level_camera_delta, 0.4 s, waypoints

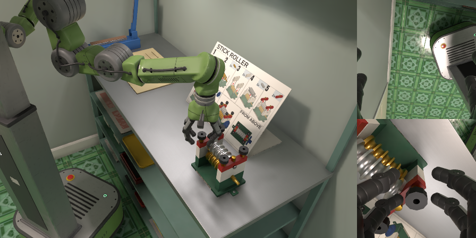R 83 650 698, 0 100 0, -99 0 16, 37, tips 19 -27 146, 18 26 147, -18 26 146, -18 -26 146. L -585 648 1410, 0 100 0, 63 0 -78, 126, tips 18 74 147, 18 -74 147, -18 -74 147, -18 74 147. Base. Camera 809, 1 63 77, 100 -2 0

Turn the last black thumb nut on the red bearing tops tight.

R515500504500397499499t500500500i500500500m500500500r500500500 L500500500 B500500500
